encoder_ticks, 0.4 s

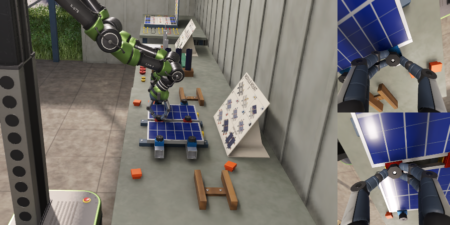R joints -15 38 30 12 -106 19, 558 -70 100, 0 -1 -100, 100 -7 0, 20, tips 0 -18 144, 12 19 145, -12 18 145. L joints -12 32 42 -12 -111 -19, 557 144 100, 1 -1 -100, -86 51 -1, 20, tips 0 19 144, 12 -17 146, -12 -19 146. Torso joints 837. Base. Camera 519 -1686 845, 5 91 -41, 100 -3 5
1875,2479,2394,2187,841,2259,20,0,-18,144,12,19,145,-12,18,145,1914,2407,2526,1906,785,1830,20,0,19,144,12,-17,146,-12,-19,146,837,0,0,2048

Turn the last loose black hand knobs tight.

1936,2325,2659,2484,1011,2842,5,0,12,127,12,-7,134,-12,-5,135,1853,2283,2726,1614,989,1244,5,0,-12,127,12,6,135,-12,7,134,837,0,0,2048
